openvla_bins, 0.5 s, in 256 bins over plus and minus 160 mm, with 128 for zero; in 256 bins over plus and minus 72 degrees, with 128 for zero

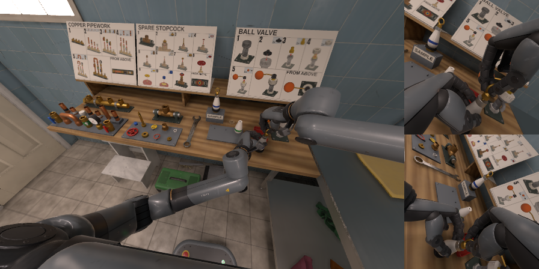R 265 -15 543, 23 59 77, -45 -64 62, 0, tips 16 43 122, 24 56 124, 6 53 124, -14 43 57. L 258 27 587, 89 9 45, 26 70 -66, 21, tips 17 -27 123, 25 -63 125, 6 -66 124, -13 -41 58. Camera 515, 0 -69 -73

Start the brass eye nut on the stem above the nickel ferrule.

128 126 128 129 199 201 0 128 128 128 128 128 128 128 128 128 128 128 128 128 128 128 128 128 128 17 128 128 128 128 128 128 128 128 128 128 128 128
